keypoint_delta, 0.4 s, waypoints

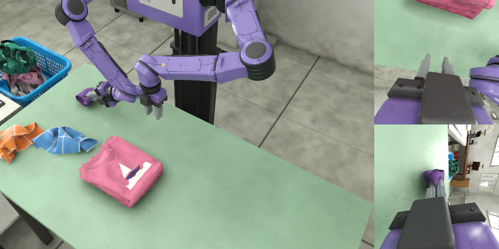R -396 994 1001, -82 45 35, -41 -89 17, 7. L -122 913 833, 0 100 0, -84 0 55, 32. Base. Camera 1835, 0 76 65, 100 0 0

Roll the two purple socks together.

R499499500509516498496489504 L500500500 B500500500
